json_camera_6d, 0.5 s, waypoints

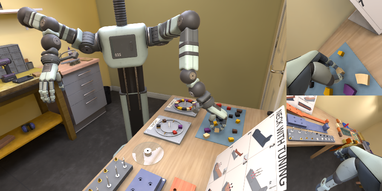R -331 -5 666, 9 90 43, 1 43 -90, 81, tips 13 -10 103, 18 89 104, 3 90 105, -11 90 102. L 328 145 766, 8 90 43, -93 -8 35, 7, tips 12 -24 104, 13 -50 105, 5 -37 58, -8 -34 52. Base. Camera 526, -9 -90 -43
{"right": {"position": [-0.331, -0.005, 0.666], "rotation": [0.996, -0.086, -0.033, 0.008, 0.433, -0.901], "gripper": 0.081, "thumb": [0.013, -0.010, 0.103], "index": [0.018, 0.089, 0.104], "middle": [0.003, 0.090, 0.105], "ring": [-0.011, 0.090, 0.102]}, "left": {"position": [0.328, 0.145, 0.766], "rotation": [-0.355, 0.431, -0.830, -0.931, -0.083, 0.355], "gripper": 0.007, "thumb": [0.012, -0.024, 0.104], "index": [0.013, -0.050, 0.105], "middle": [0.005, -0.037, 0.058], "ring": [-0.008, -0.034, 0.052]}, "base": [0.000, 0.000, 0.000]}

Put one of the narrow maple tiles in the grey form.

{"right": {"position": [-0.331, -0.006, 0.666], "rotation": [0.996, -0.088, -0.031, 0.010, 0.436, -0.900], "gripper": 0.081, "thumb": [0.013, -0.010, 0.103], "index": [0.018, 0.089, 0.104], "middle": [0.003, 0.090, 0.105], "ring": [-0.011, 0.090, 0.102]}, "left": {"position": [0.287, 0.122, 0.777], "rotation": [-0.927, 0.232, -0.294, -0.364, -0.378, 0.851], "gripper": 0.000, "thumb": [0.014, -0.039, 0.100], "index": [0.015, -0.037, 0.100], "middle": [0.005, -0.037, 0.054], "ring": [-0.008, -0.034, 0.048]}, "base": [0.000, 0.000, 0.000]}
